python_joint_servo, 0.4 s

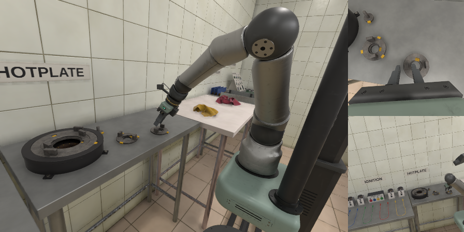R joints -89 41 -90 132 79 43 117, 474 127 927, 46 11 -88, 22 -98 0, 30. Torso joints 448. Base. Camera 19 676 1213, 53 -78 -33, -81 -58 10
arm.servo_j([-1.559, 0.720, -1.578, 2.308, 1.377, 0.748, 2.040])
arm.gripper.move(0.030)
torso.move(0.448)
base.move(0.000, 0.000, 0.000)

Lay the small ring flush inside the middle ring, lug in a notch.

arm.servo_j([-1.544, 0.722, -1.558, 2.309, 1.394, 0.740, 2.022])
